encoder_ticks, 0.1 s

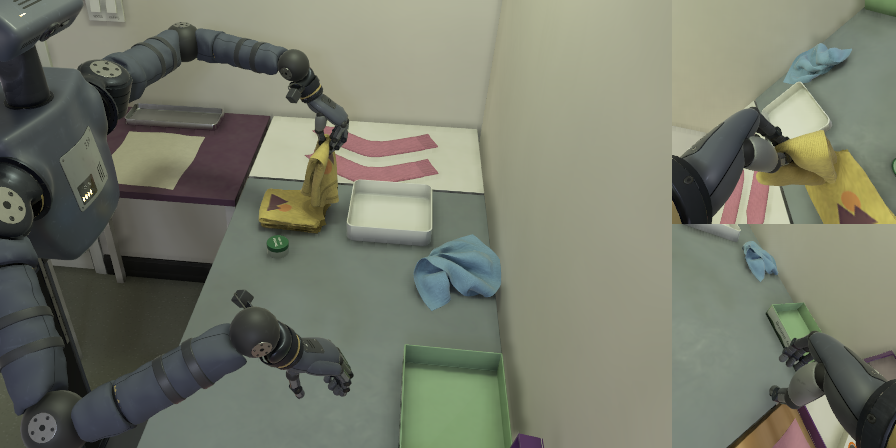R joints 36 42 -27 98 -122 75 172, 578 -247 149, -1 0 -100, 82 57 -1, 40, tips 15 19 125, 21 74 125, 4 74 125, -13 75 122, -28 77 109. L joints 71 80 -72 104 74 -62 26, 519 427 217, -10 -1 -99, -99 1 10, 1, tips 10 -36 125, 22 -49 125, 5 -54 127, -13 -47 122, -27 -48 110. Torso joints 738. Base. Camera 688 -962 1042, -8 79 -60, 99 11 1
2457,2521,1741,3158,658,2897,4010,40,15,19,125,21,74,125,4,74,125,-13,75,122,-28,77,109,2855,2963,1233,3231,2893,1347,2341,1,10,-36,125,22,-49,125,5,-54,127,-13,-47,122,-27,-48,110,738,0,0,2048

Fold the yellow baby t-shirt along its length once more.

2457,2521,1741,3158,658,2897,4010,41,15,19,125,21,74,125,4,74,125,-13,75,122,-28,77,109,2878,2908,1239,3167,2927,1250,2308,0,18,-65,114,20,-35,119,5,-44,122,-12,-47,122,-27,-48,110,738,0,0,2048
